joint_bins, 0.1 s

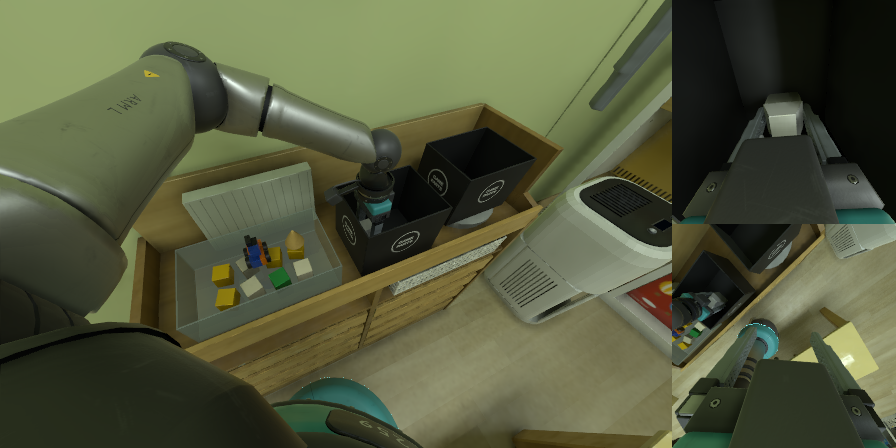R joints 127 36 -109 75 -62 101 -143, 449 -191 383, 0 0 -100, 0 -100 0, 80. L joints 88 28 -113 92 87 -66 19, 422 87 44, 1 0 -100, -71 -70 -1, 51. Torso joints 140. Camera 80 28 504, 58 23 -78, 37 -93 0

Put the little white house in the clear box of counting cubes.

128 128 128 128 128 128 128 255 130 129 129 130 129 126 128 130 128
